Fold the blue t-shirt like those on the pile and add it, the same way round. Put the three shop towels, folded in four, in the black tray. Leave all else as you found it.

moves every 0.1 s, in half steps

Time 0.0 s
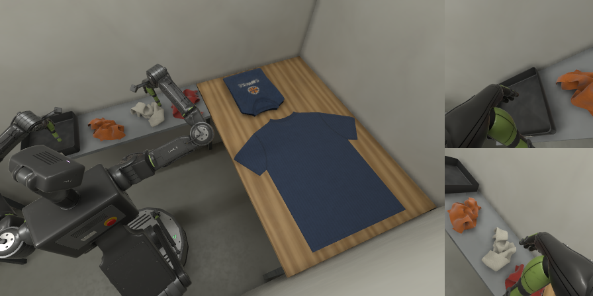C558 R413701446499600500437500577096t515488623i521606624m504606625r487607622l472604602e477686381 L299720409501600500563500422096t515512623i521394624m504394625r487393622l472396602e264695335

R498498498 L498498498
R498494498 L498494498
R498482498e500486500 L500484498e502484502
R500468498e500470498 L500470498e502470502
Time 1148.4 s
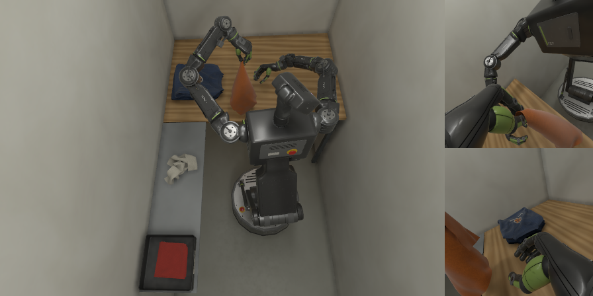C563 R535830535445555437425500566030t515524624i521570625m504570626r488570622l473572610e616769495 L511761508500600500406500533000t517459625i523449626m507451626r488453621l472451610e447739464

hold
hold
hold
R501490496500506500500
R501482491501510502500e526492495
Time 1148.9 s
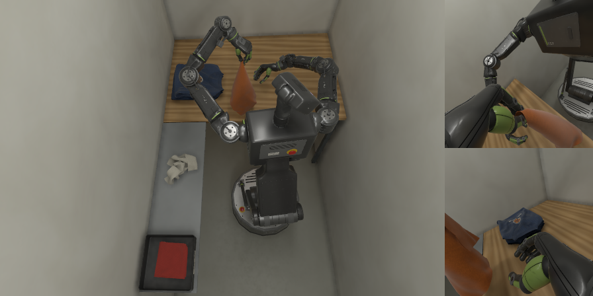C563 R534829535444555438426500567030t515524624i521570625m504570626r488570622l473572610e617768495 L511761508500600500406500533000t517459625i523449626m507451626r488453621l472451610e447739464

R504472488499514503500e542490492
R503468484499518503500
R503462484499522503500
R502462482497524503500
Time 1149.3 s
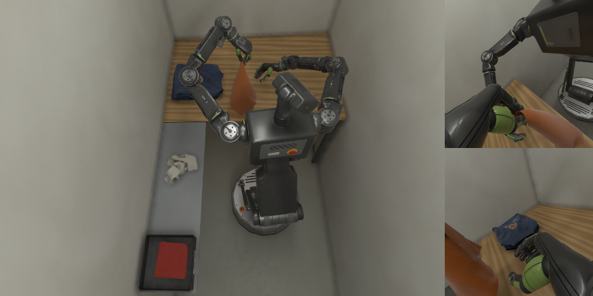C563 R535822532434553447437499578030t515524624i521570625m504570626r488570622l473572610e627764492 L511761508500600500406500533000t517459625i523449626m507451626r488453621l472451610e447739464

R502460480497524503500
R501458478499524503500
R501458478499524503500
R503460478497524503500
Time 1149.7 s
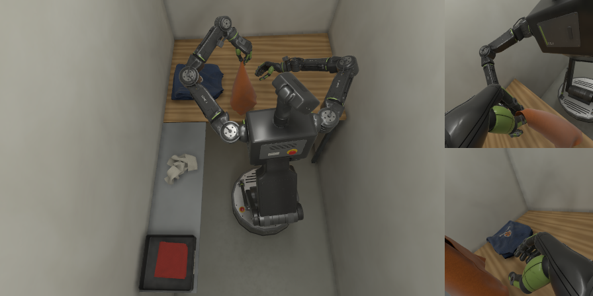C563 R534814529424551459452500588030t515524624i521570625m504570626r488570622l473572610e637758487 L511761508500600500406500533000t517459625i523449626m507451626r488453621l472451610e447739464

R500462477499520503500
R498460475499518503500 L499498498
R494462477499516503500
R492462475501516502500
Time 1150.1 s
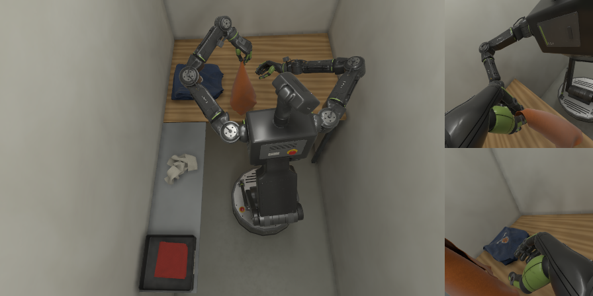C563 R534806525418549470465500594030t515524624i521570625m504570626r488570622l473572610e643756483 L511761508500600500406500533000t517459625i523449626m507451626r488453621l472451610e447739464

R487462475501516502500
R487460475499518503500
R485462474498518501500
R482462472500516500500
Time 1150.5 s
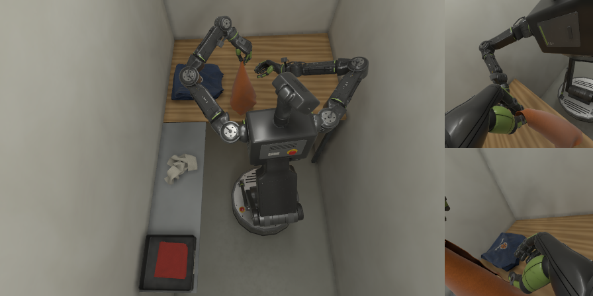C563 R531798520415548481478500598030t515524624i521570625m504570626r488570622l473572610e646755481 L511761508500600500406500533000t517459625i523449626m507451626r488453621l472451610e447739464

R483464474501514502500
R485468475499514503500
R487476481499512503500
R489480485501508502500
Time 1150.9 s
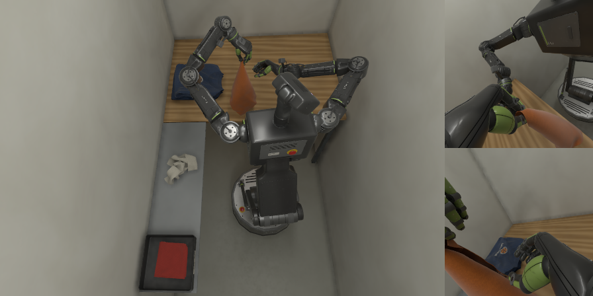C563 R527792516412547489488500599030t515524624i521570625m504570626r488570622l473572610e646754481 L511761508500600500406500533000t517459625i523449626m507451626r488453621l472451610e447739464

R494488489
hold
R499498498500500500500
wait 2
R499492496
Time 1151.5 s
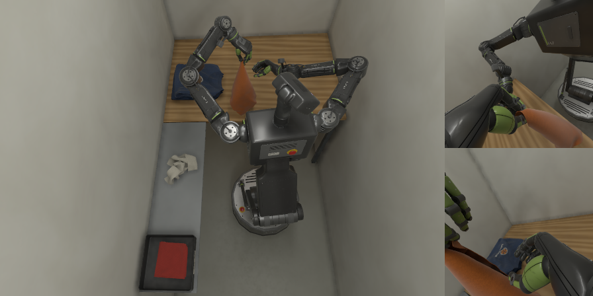C563 R527791515412547490489500599030t515524624i521570625m504570626r488570622l473572610e645754482 L511761508500600500406500533000t517459625i523449626m507451626r488453621l472451610e447739464

R496486495
R494480496500502500500
R492478496
R489474498
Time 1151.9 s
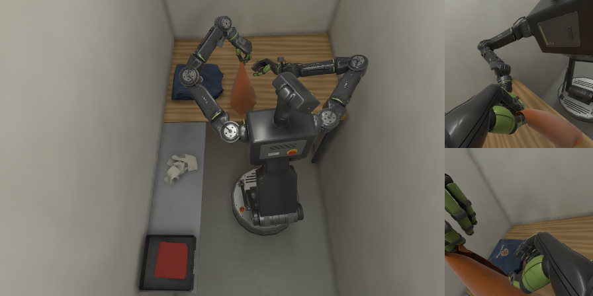C563 R526788515412547491489500599030t515524624i521570625m504570626r488570622l473572610e644752482 L511761508500600500406500533000t517459625i523449626m507451626r488453621l472451610e447739464

R489474498500502500500
R486476496
R485478494500502500500
R484482497
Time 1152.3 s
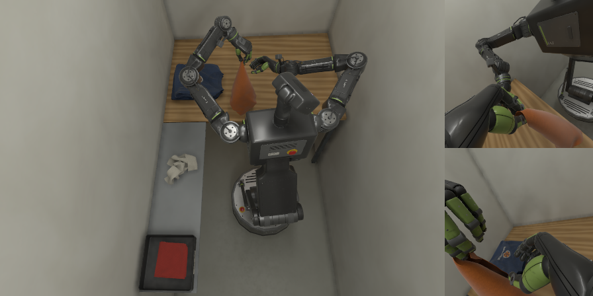C563 R523783515412547492491500600030t515524624i521570625m504570626r488570622l473572610e641748482 L511761508500600500406500533000t517459625i523449626m507451626r488453621l472451610e447739464

R484486497500502500500
R482490496
R482494496
R482498498e483510512
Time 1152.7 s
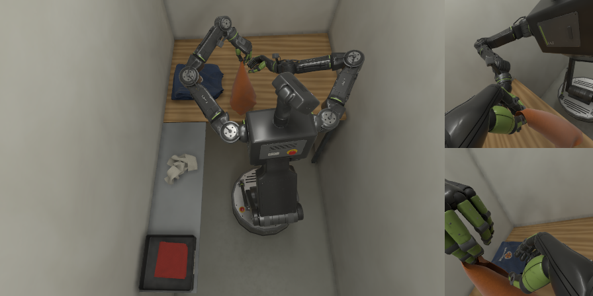C563 R519781515412547492491500600030t515524624i521570625m504570626r488570622l473572610e638747484 L511761508500600500406500533000t517459625i523449626m507451626r488453621l472451610e447739464

R480500498e484518514
R478502497
R476502498
R478502499
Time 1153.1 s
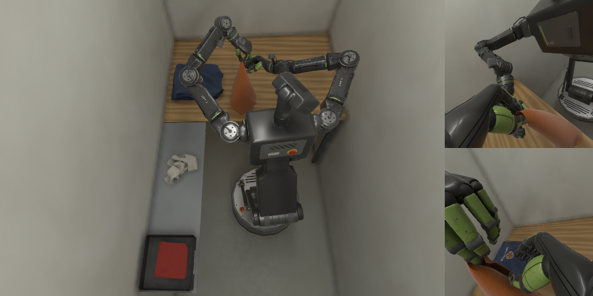C563 R515781515412547492491500600030t515524624i521570625m504570626r488570622l473572610e634749487 L511761508500600500406500533000t517459625i523449626m507451626r488453621l472451610e447739464

R478504499
R482506502500502500500
R486506503
R491506503
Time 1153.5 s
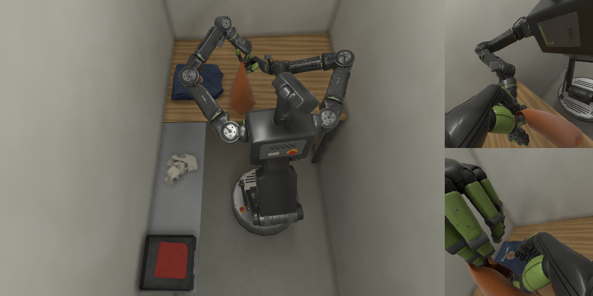C563 R510783515412547493492500600030t515524624i521570625m504570626r488570622l473572610e630751489 L511761508500600500406500533000t517459625i523449626m507451626r488453621l472451610e447739464

R492504503
hold
R499498498
hold
